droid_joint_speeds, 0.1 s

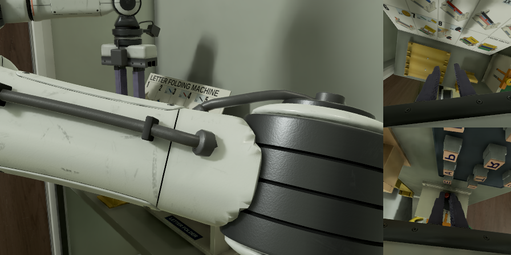R joints 75 67 -98 78 -28 57 -102, 511 -278 785, 21 80 -56, -98 20 -7, 13. L joints 101 16 -100 51 103 -92 -134, 609 156 902, 0 0 -100, 21 -98 0, 35. Torso joints 264. Base. Camera -12 -613 1140, 71 65 -27, 68 -74 0

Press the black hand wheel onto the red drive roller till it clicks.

[-0.04, 0.05, 0.00, 0.10, 0.00, -0.07, -0.02, 0.90, 0.00, 0.00, 0.00, 0.00, 0.00, 0.00, 0.00, 0.72, 0.000, 0.000, 0.000, 0.00]
